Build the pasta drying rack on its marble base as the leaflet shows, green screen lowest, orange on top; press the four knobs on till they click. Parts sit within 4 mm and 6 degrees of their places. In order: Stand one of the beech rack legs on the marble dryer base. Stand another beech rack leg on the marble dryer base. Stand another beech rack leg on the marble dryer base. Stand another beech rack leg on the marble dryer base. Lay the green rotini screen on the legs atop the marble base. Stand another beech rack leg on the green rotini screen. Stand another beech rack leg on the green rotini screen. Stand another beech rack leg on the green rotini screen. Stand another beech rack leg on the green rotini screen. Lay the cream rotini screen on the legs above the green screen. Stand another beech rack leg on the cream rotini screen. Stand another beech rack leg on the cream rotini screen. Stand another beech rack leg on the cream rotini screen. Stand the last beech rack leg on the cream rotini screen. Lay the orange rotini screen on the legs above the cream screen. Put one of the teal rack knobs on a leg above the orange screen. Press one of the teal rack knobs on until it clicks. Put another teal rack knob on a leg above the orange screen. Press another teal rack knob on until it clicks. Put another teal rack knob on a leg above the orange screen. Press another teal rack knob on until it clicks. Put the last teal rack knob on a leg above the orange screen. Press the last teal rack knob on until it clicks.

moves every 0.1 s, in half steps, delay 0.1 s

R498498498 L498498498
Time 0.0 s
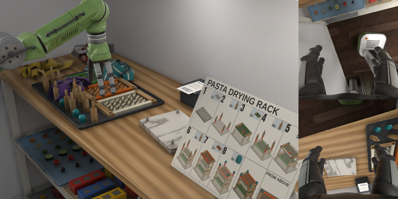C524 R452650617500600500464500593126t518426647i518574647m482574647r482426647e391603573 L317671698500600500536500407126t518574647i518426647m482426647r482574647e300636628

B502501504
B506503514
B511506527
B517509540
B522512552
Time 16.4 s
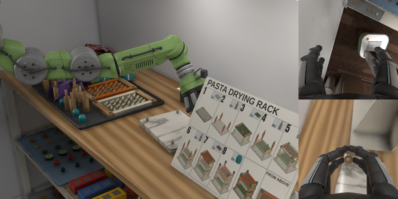C524 R540679605540579453425500434000t518494646i518507646m482518647r482482647e440630615 L263685722500600500582500442126t518574647i518426647m482426647r482574647e287650655

R496518500
R496516498
R496510498
hold
hold
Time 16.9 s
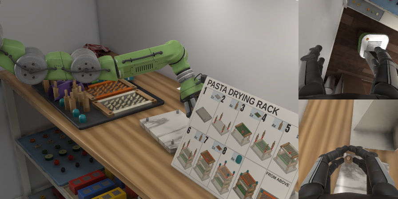C524 R540682605540579454425500434000t518494646i518507646m482518647r482482646e440632615 L263685722500600500582500442126t518574647i518426647m482426647r482574647e287650655

hold
hold
hold
hold
R500498498
hold
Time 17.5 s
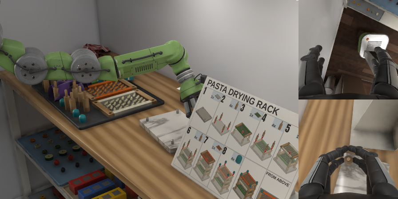C524 R540682605540579454425500434000t518494646i518507646m482518647r482482646e440632615 L263685722500600500582500442126t518574647i518426647m482426647r482574647e287650655

hold
hold
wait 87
R498498498500498500500t500495500i500504500m500500499r500501499
R498498498500496500500t500484501i500515501m500506500r500494500
R498494498t500479501i500521501m500510500r500490500
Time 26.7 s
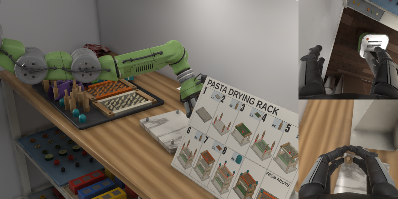C524 R540682605541579454426500433002t518491646i518509646m482519646r482481646e440632614 L263685722500600500582500442126t518574647i518426647m482426647r482574647e287650655

R498474500500498498500t500483500m500510500r500490500
R496448500i500510500
R494422500t500497500m500503500
R490406507500498500500r500499500
R468424530498490500500
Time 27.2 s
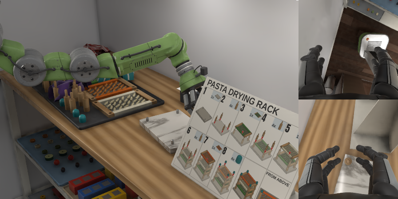C524 R540669605542579455427500432042t518471646i518528647m482529646r482471646e439628614 L263685722500600500582500442126t518574647i518426647m482426647r482574647e287650655

R443454556498480498500
R429484573496474496500
R423502579496472496500
R421512577496470496500
R421514577496470496500
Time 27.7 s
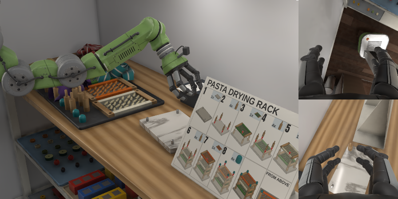C524 R524661622554576463443501418042t518471647i518529647m482529646r482471646e420641618 L263685722500600500582500442126t518574647i518426647m482426647r482574647e287650655

R421514575496472496500
R416514572498472496500
R412514566498472496500
R410512562498474496500
R408512560498474496500
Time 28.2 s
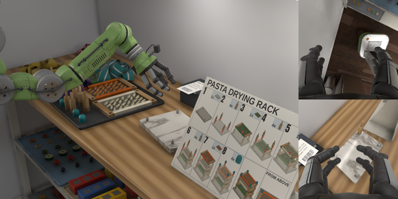C524 R502665642566572478467500405042t518471647i518529647m482529646r482471646e400653617 L263685722500600500582500442126t518574647i518426647m482426647r482574647e287650655

R405514556498474496500
R403512550500474498500
R401512548500476498500
R401512544500476496500
R399512543500476496500
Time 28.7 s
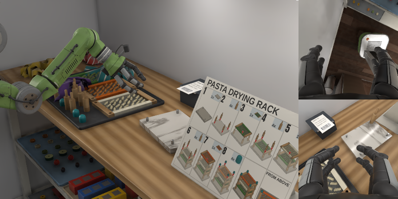C524 R473668658573568495493500400042t518471647i518529647m482529646r482471646e381659610 L263685722500600500582500442126t518574647i518426647m482426647r482574647e287650655

R398512541500478498500
R398512539500478498500
R398512537500476496500
R398512537500476496500
R402512536502478498500
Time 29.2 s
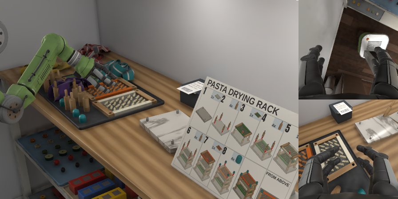C524 R448670668575566509513500401042t518471647i518529647m482529646r482471646e369662599 L263685722500600500582500442126t518574647i518426647m482426647r482574647e287650655

R410512534502480498500
R430510527500484500500
R451506517500488500500
R475504510
hold
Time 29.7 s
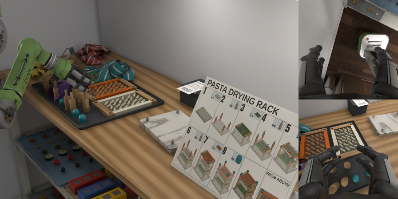C524 R429672676574564521527500404042t518471647i518529647m482529646r482471646e368663594 L263685722500600500582500442126t518574647i518426647m482426647r482574647e287650655

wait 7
R500500498
hold
R502500498
hold
hold
R500520498t500503500i500497500m500498500r500502500
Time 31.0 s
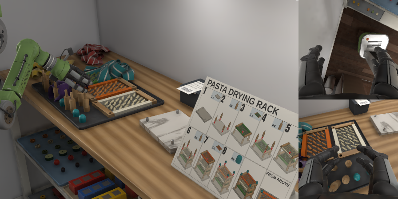C524 R429672676574564521527500404042t518471647i518529647m482529646r482471646e368663594 L263685722500600500582500442126t518574647i518426647m482426647r482574647e287650655

R500542498t500505500i500495500m500495500r500504500
R500552500t500505500i500495500r500504500
R500550500t500505500i500495500m500496500r500504500
R498536498t500505500i500495500m500496500r500504500
R498522498t500505500i500495500m500496500r500504500
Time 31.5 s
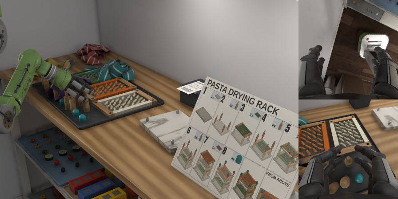C524 R429685676574564521527500404026t518479647i518521647m482523646r482477646e367666591 L263685722500600500582500442126t518574647i518426647m482426647r482574647e287650655

Rt500505500i500495500m500496500r500504500
Rt500505500i500495500m500496500r500504500
Rt500505500i500495500m500496500r500504500
R500500498t500505500i500495500m500496500r500504500
Rt500505500i500495500m500499500r500504500
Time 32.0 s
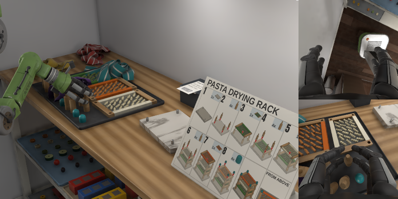C524 R429685676574564521527500404012t518486647i518515647m482519647r482481647e367666590 L263685722500600500582500442126t518574647i518426647m482426647r482574647e287650655

Rt500505500i500495500m500501500r500499500
Rt500505500i500495500r500499500
Rt500505500i500495500
Rt500505500i500495500
Rt500501499i500498499m500498499r500502499
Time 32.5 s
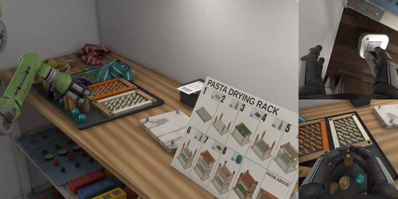C524 R429686676574564521527500404000t518494647i518508647m482520647r482480647e367666590 L263685722500600500582500442126t518574647i518426647m482426647r482574647e287650655

Rt500504498i500493497m500491498r500509498
R500498498t500502500i500496500m500496500r500504500
R506480498t500502499i500496498m500497499r500503499
R514460497t500503498i500495497m500496498r500504498
R542458497t500503498i500495497
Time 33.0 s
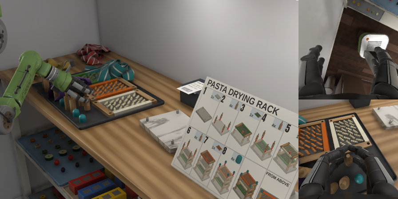C524 R432680676574564521528500404000t518494646i518507646m482518646r482482646e367665591 L263685722500600500582500442126t518574647i518426647m482426647r482574647e287650655

R576468495
R598480494
R604486495500502500500
R606488493
R608488493
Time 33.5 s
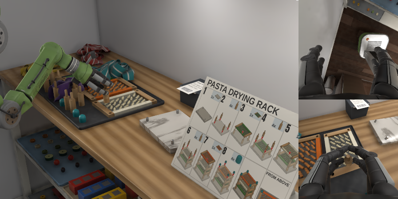C524 R459676675573565520526500404000t518494646i518507646m482518646r482482646e372665602 L263685722500600500582500442126t518574647i518426647m482426647r482574647e287650655

R608488489502502498500
R607488485
R605488479i500496498
R603488475t500502499
R600488468500502498500
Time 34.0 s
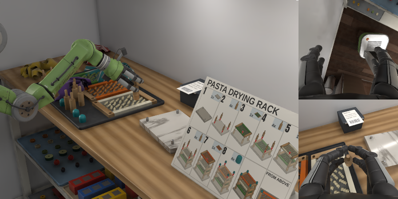C524 R488673670574565519525500403000t518494646i518507646m482518646r482482646e386662612 L263685722500600500582500442126t518574647i518426647m482426647r482574647e287650655

R600486460
R595484452500502500500
R588486442500502500500
R584490440
R577500443502502498500
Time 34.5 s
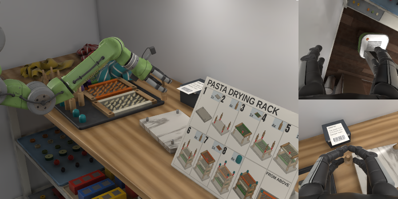C524 R511670658574565518524500403000t518494646i518507646m482518646r482482646e401658613 L263685722500600500582500442126t518574647i518426647m482426647r482574647e287650655

R553512458
R527526478
R509522491
hold
R498498498
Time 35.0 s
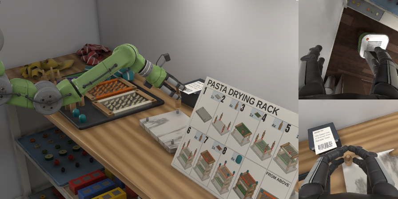C524 R519674652575564518523500403000t518494646i518507646m482518646r482482646e405658612 L263685722500600500582500442126t518574647i518426647m482426647r482574647e287650655

hold
R498500498
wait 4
Ri500497499
R498496498t500502499
hold
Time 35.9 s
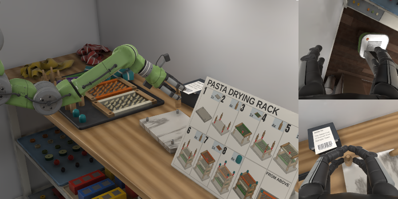C524 R519674652575564518523500403000t518494646i518507646m482518646r482482646e405658612 L263685722500600500582500442126t518574647i518426647m482426647r482574647e287650655

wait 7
Ri500496498
hold
hold
hold
hold
hold
hold
R496504498
R496508496
R498510498
R498510498
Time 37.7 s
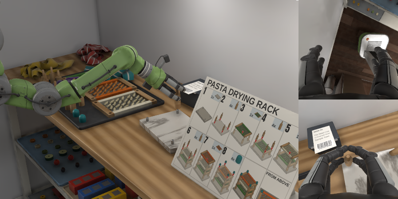C524 R519676652575564518523500403000t518494646i518507646m482518646r482482646e404659612 L263685722500600500582500442126t518574647i518426647m482426647r482574647e287650655

R498514498
R498518498
R498520500
R498518500
R498510498
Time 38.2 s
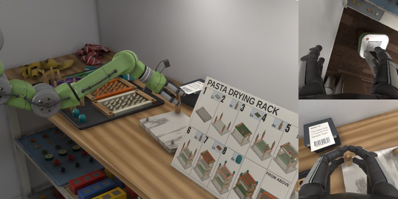C524 R519681652575564518523500403000t518494646i518507646m482518646r482482646e403660611 L263685722500600500582500442126t518574647i518426647m482426647r482574647e287650655

hold
hold
hold
hold
hold
hold
hold
hold
hold
Ri500497499
hold
hold
hold
hold
hold
hold
hold
hold
hold
hold
hold
hold
hold
Ri500496498
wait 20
R498500498500502500500i500497499
Rt500496500i500503500m500499500r500501500
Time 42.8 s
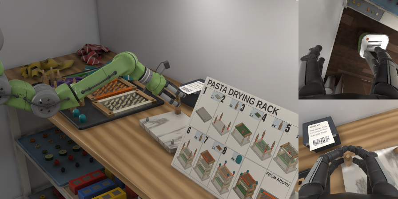C524 R519681652575564517522500402000t518493646i518507646m482518646r482481646e403660611 L263685722500600500582500442126t518574647i518426647m482426647r482574647e287650655

R500500500500502500500t500487500i500513500m500504500r500497500
R500496500500504500500t500482501i500518501m500506501r500495501
R498474498m500506501r500495501
R498450498t500493500r500496500
R496428500m500502500r500498500
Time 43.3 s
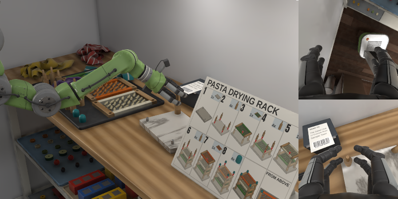C524 R519677651575564516520500402032t518475647i518524647m482524647r482476647e404659612 L263685722500600500582500442126t518574647i518426647m482426647r482574647e287650655

R490414503500498500500t500500499i500501500
R459434511t500501500
R423462521500500502500
R405486526498500504500
R399494526
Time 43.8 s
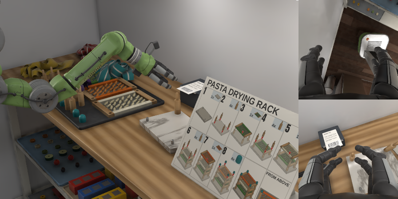C524 R505663655574565516521500402033t518476646i518525647m482525647r482475647e398657612 L263685722500600500582500442126t518574647i518426647m482426647r482574647e287650655

R399500526500500504500
R400502528500498504500e441504486
R400502528498498504500
R399502526498500504500
R399502526498500504500
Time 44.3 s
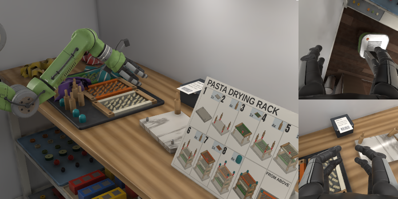C524 R474663664573567517522500402033t518476646i518525647m482525647r482475647e382659608 L263685722500600500582500442126t518574647i518426647m482426647r482574647e287650655

R400502528
R400500528500500504500
R399502526500500506500
R399502526
R399502526498500504500
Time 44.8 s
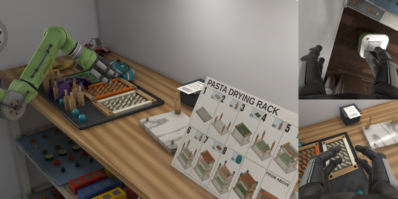C524 R450663671571568517522501403033t518476646i518525647m482525647r482475647e372659603 L263685722500600500582500442126t518574647i518426647m482426647r482574647e287650655

R400500528498500504500
R400502528498500504500
R401502526498500504500
R401504526498500504500
R407510526498500504500
